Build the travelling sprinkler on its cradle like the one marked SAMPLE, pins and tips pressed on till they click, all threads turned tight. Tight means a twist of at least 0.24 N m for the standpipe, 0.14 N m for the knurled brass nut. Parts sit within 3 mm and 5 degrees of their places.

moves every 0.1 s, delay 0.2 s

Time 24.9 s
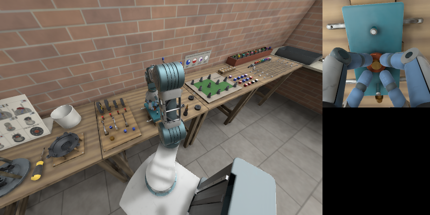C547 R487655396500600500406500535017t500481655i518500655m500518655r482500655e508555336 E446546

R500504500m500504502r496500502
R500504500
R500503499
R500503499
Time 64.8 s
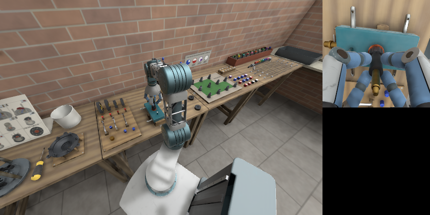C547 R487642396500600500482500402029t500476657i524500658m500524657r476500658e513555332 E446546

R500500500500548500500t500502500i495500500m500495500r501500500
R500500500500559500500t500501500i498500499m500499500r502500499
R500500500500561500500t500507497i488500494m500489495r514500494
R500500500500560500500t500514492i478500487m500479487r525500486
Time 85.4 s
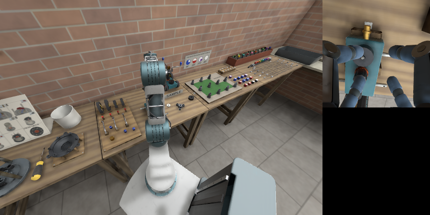C547 R487639418500600500599500489065t500458657i542500657m500542657r458500658e495559348 E446546

R536519503500476500500
R536521502500477500500
R535524501500477500500e523505507
R532527501500479500500e522505507
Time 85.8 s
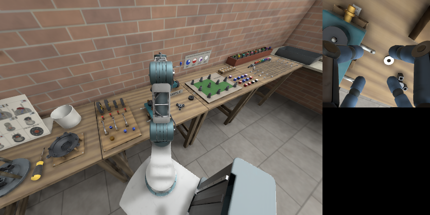C547 R502645422500600500597500525065t500458657i542500657m500542657r458500658e503561353 E446546

R527528500500483500500
R519526500501487500500
R510520500501493500500
R504512500
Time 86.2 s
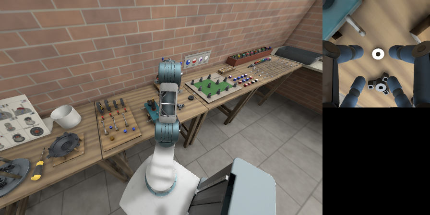C547 R515656423500600499585500553065t500458657i542500657m500542657r458500658e511564357 E446546

R501505500500500499500
hold
R500500500500500500500
hold
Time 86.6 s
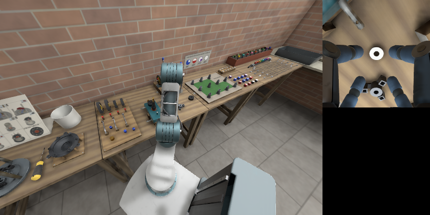C547 R519662423500600500581500558065t500458657i542500657m500542657r458500658e513565358 E446546

R500500500
R499501500500499500500t500504500i496500500m500495500r505500500
R499504500500497500500
R500511500500494500500i496500500r505500500
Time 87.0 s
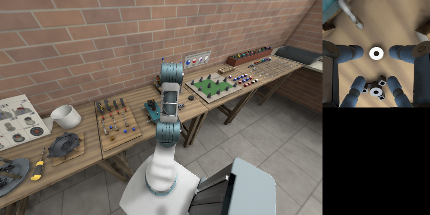C547 R518662423500600500581500558065t500458657i542500657m500542657r458500658e513565359 E446546

R501518500500491500500t500504500i496500500m500495500r505500500
R500523500500492500500t500504500i496500500m500496500r504500500
R500525500500495500500i496500500
R500523500i496500499m500496499r505500499
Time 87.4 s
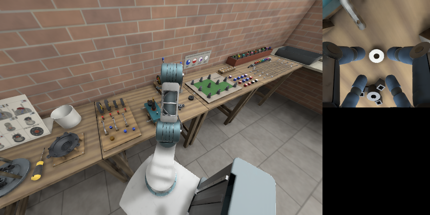C547 R518667423500600500576500565056t500462657i538500657m500537657r463500657e513566360 E446546

R500517500t500510497i483500494m500483494r518500494
R500510500t500502500i496500499m500495499r505500499
Rt500509497i486500495m500486495r514500495
Rt500496502i508500503m500509503r490500503
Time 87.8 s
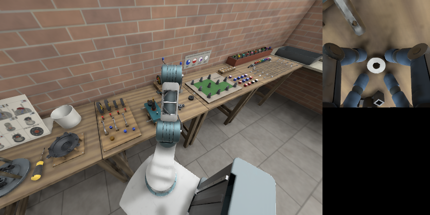C547 R518676423500600500573500568044t500467656i531500656m500530656r470500656e514570364 E446546

Rt500495503i508500503
Rt500492504i511500504m500512504r488500504
Rt500492503r490500502
R499503499t500507501i492500501m500491501r508500501
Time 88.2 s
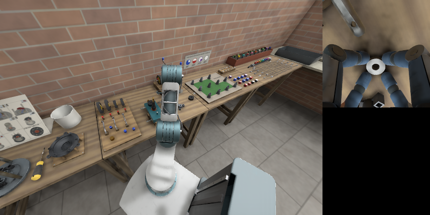C547 R519677423500600500573500568038t500471656i529500656m500528656r472500656e514570365 E446546

R498504498t500511496i483500494m500483494r518500494
Rt500526487i462500479m500462479r539500479
Rt500536477i451500461m500451461r549500461
Rt500529483i459500469m500459470r542500469
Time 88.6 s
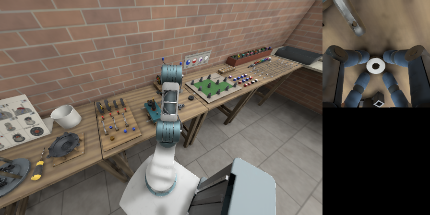C546 R518676423500600500573500568033t500474657i526500657m500526657r474500657e514570365 E446546

Rt500523487i465500474m500467475r535500474
Rt500523486i464500473m500466474r536500473
Rt500524485i464500472m500465472r536500471
Rt500525484i463500470m500464471r537500470
Ri462500469m500464470r538500469
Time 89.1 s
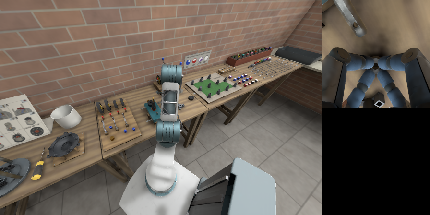C547 R518676423500600500573500568015t500482653i517500653m500516652r483500653e514569365 E446546

R500505499
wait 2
R500498499
R499490499
R497473498
R494458495
R489451490
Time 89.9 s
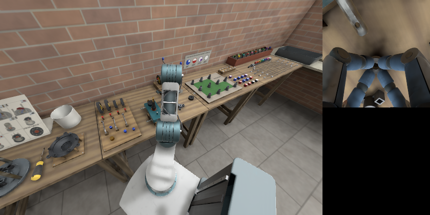C547 R518673422500600500573500568015t500482653i517500653m500516652r483500653e513569363 E446546

R483450486
R479451482e492483469
R476453479e493486469
R475455478
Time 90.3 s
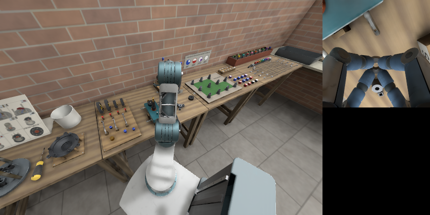C547 R512652418500600500573499568015t500482653i517500653m500516652r483500653e510561352 E446546

R472456477
R471457476499499500500
R470460474
R469470473
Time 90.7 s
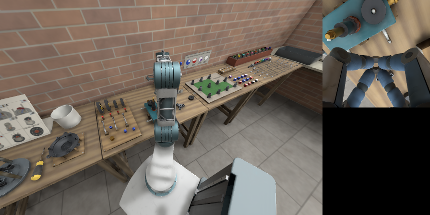C547 R502633408500600501573499568015t500482653i517500653m500516652r483500653e507555339 E446546

R469483474
R478497481
R488506490
R496507497
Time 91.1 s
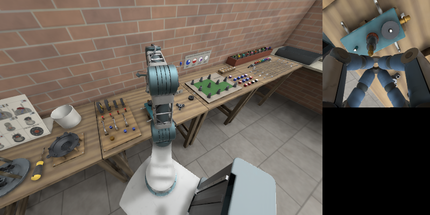C547 R489622398501600501573499569015t500482653i517500653m500516652r483500653e503553327 E446546

R499503499
hold
hold
hold
R500502500
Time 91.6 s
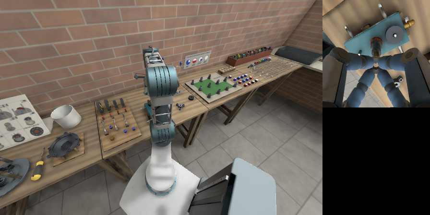C547 R487624396500600500573500568015t500482653i517500653m500516652r483500653e502553326 E446546

R500505500
R500506500
R500506500
R500505500
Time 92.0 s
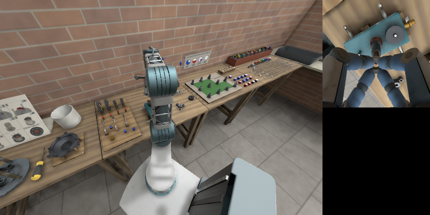C547 R487626396500600500573500568015t500482653i517500653m500516652r483500653e502553326 E446546

R500505500
R500506500
R500506500
R500505500
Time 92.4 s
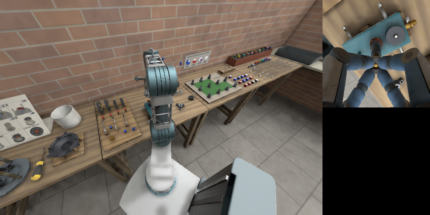C547 R487628396500600500573500568015t500482653i517500653m500516652r483500653e502553326 E446546

R500505500
R500505500
R500506500
R500506500
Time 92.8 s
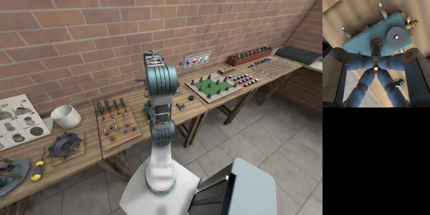C547 R487630396500600500573500569015t500482653i517500653m500516652r483500653e502553326 E446546

R500505500
R500505500
R500506500
R500506500
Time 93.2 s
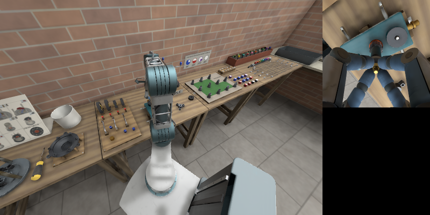C547 R487633396500600500573500569015t500482653i517500653m500516652r483500653e501553327 E446546

R500505500
R500505500
R500505500
R500505500
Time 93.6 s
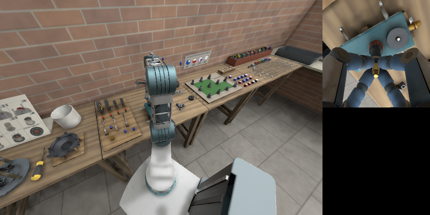C547 R487635396500600500573500569015t500482653i517500653m500516652r483500653e501553327 E446546

R500505500
hold
hold
Rt500524486i464500472m500466477r536500471
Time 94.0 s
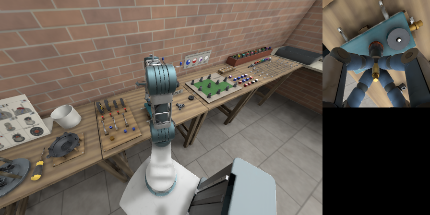C547 R487637396500600500573500569015t500482653i517500653m500516652r483500653e501553328 E446546

Rt500510496i480500491m500481489r520500491
Rt500485507i529500511m500513508r471500511
R500502499t500450510i578500503m500547511r422500504
Rt500433506i604500487m500569507r396500487
Rt500443498i577500483m500557502r423500483
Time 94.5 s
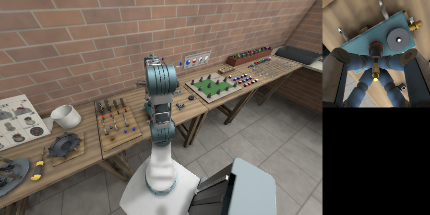C547 R487637396500600500573500569015t500482654i517500655m500516654r483500655e501553328 E446546

Rt500471495m500537495r461500481
Rt500486496i514500490m500522494r485500490
Ri512500490r488500491
R500498501r491500493
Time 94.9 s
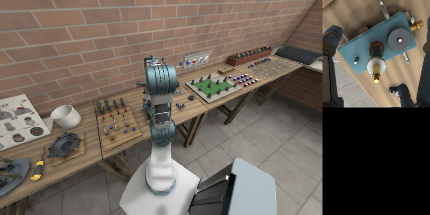C547 R487638396500600500573500569149t500413660i612500648m500580662r388500648e501553328 E446546

R500493500m500503499
R500486500
R500475500
R500469500e504499496
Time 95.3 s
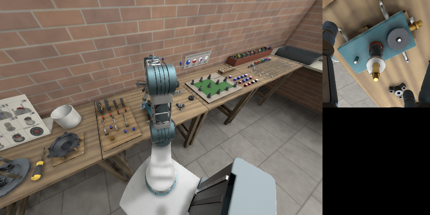C547 R487636396500600500573500569160t500407658i623500639m500593658r377500639e501553327 E446546

R500473500
R500482500
R499492500
hold
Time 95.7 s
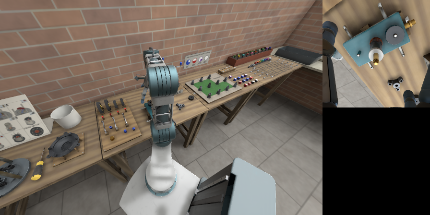C547 R487625396500600500573500568160t500407658i624500638m500594658r376500639e502553326 E446546

hold
Rt500506499i502500498m500502498r502500502
Rt500509500m500499499r513500510
Rt500511500i502500498m500498499
Rt500516501m500495501r519500514
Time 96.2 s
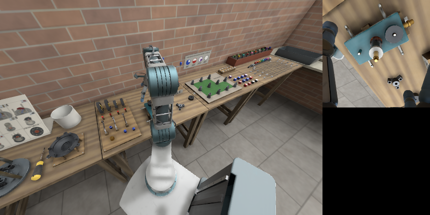C547 R487623396500600500573500569160t500408658i624500638m500594657r377500639e502553326 E446546

Rt500516500m500493501r521500512
Rm500492501r522500511
Rm500492501r522500510
Rm500492501r523500508
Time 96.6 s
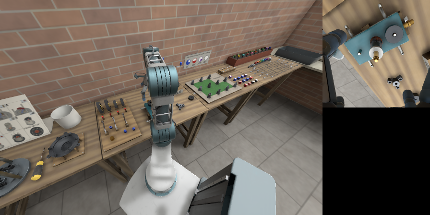C547 R487623396500600500573500569145t500426658i626500636m500590657r395500653e502553326 E446546

Rm500492501r523500506
Rm500492500r524500505
Rm500493500r524500503
Rm500493499r524500501
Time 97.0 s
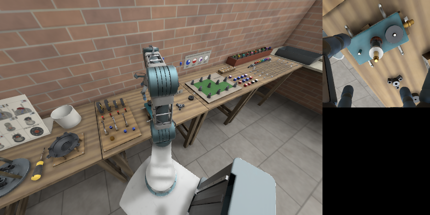C547 R487623396500600500573500569130t500431658i626500636m500580658r422500664e502553326 E446546

R499500500m500493499r524500500
R495499500500498500500r524500498
R488499501500495500500r523500496
R476498502501490500500r523500495
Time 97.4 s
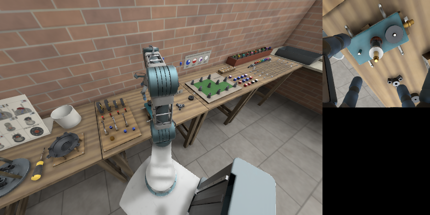C547 R487623396500600500573500568121t500431658i626500636m500571658r450500666e502553326 E446546

R465498503501486501500r523500493
R457497503501483501500r522500492
R454497503501481500500r521500490
R453497503501480500500r520500489
